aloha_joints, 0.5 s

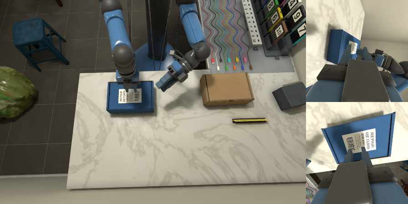R joints -35 24 86 -2 -101 14, 516 77 126, 15 5 -99, 35 -94 0, 28. L joints 27 -16 117 59 -69 8, 475 213 165, 75 -52 -40, 17 -44 88, 36. Torso joints 727. Base. Camera 765 280 857, -29 -11 -95, -33 94 -1
[0.463, -0.284, 2.044, 1.033, -1.205, 0.134, 0.38, -0.609, 0.412, 1.507, -0.040, -1.767, 0.239, 0.30, 0.727, 0.000, 0.000, 0.000]

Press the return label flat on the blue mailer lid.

[0.465, -0.285, 2.043, 1.035, -1.206, 0.131, 0.63, -0.545, 0.185, 1.955, -0.034, -1.911, 0.173, 0.30, 0.727, 0.000, 0.000, 0.000]
